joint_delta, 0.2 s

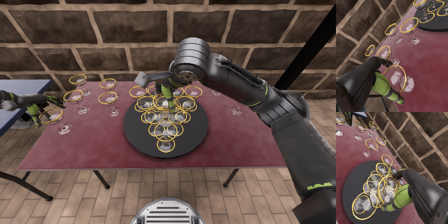R joints 78 19 -60 115 55 -100 55, 441 10 224, 1 -2 -100, 90 43 0, 82, tips 15 -1 125, 23 96 126, 6 95 126, -10 43 56, -22 42 51. L joints 36 77 -30 77 95 -60 -30, 487 533 96, 1 1 -100, -94 33 0, 96, tips 15 12 123, 24 -105 125, 6 -106 126, -10 -40 66, -21 -39 59. Torso joints 296. Base. Head 0 48. Camera 101 3 545, 67 0 -74, 0 -100 0

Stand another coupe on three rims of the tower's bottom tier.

R497501498501497502500485t500511501i499492501m500497500r500500500l501499501 L498498500496502501495500t500500500i500498500m500500500r500500499l500500499 E500501
